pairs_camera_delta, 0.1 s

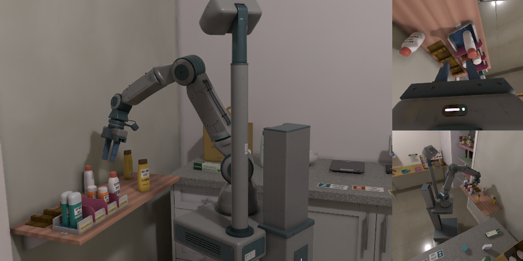R -347 109 1632, -22 97 -5, 71 12 -69, 40. Base. Camera 1501, -2 -98 -17

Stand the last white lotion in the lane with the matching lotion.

position x=-28 y=-5 z=+34 rotation rx=-0.6 ry=+9.1 rz=+3.2 grip=+1
